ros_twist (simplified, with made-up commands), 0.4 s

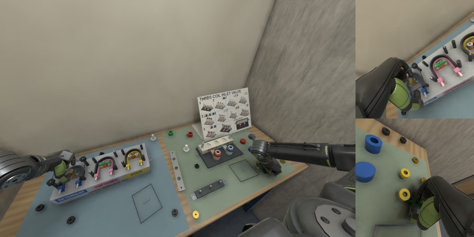R 244 -591 836, 1 1 -100, -40 -91 -1, 4, tips 17 32 106, 18 59 108, 6 44 74, -10 40 66, -21 39 59. L 479 258 1010, 1 0 -100, -100 0 -1, 21, tips 17 -22 107, 17 -72 108, 7 -44 74, -10 -41 65, -21 -39 58. Base. Camera 101 -33 1454, 73 -30 -61, -37 -93 0

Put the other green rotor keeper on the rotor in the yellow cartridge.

right_twist: {linear: {x: 0.000, y: -0.002, z: 0.054}, angular: {x: 0.00, y: 0.00, z: 0.00}}
right_gripper: {position: 0.000}
right_thumb: {thumb_x: -0.002, thumb_y: 0.004, thumb_z: 0.001}
right_index: {index_x: -0.002, index_y: -0.006, index_z: 0.002}
right_middle: {middle_x: 0.000, middle_y: 0.000, middle_z: -0.009}
right_ring: {ring_x: 0.000, ring_y: 0.000, ring_z: -0.007}
right_little: {little_x: 0.000, little_y: 0.000, little_z: -0.004}
left_twist: {linear: {x: -0.016, y: 0.018, z: 0.006}, angular: {x: 0.00, y: 0.00, z: 0.00}}
left_gripper: {position: 0.021}
left_thumb: {thumb_x: 0.000, thumb_y: -0.001, thumb_z: -0.003}
left_index: {index_x: 0.000, index_y: 0.000, index_z: 0.000}
left_middle: {middle_x: 0.000, middle_y: 0.000, middle_z: 0.000}
left_ring: {ring_x: 0.000, ring_y: 0.003, ring_z: 0.000}
left_little: {little_x: 0.000, little_y: 0.000, little_z: 0.000}
cmd_vel: {linear: {x: 0.000, y: 0.000}, angular: {z: 0.000}}
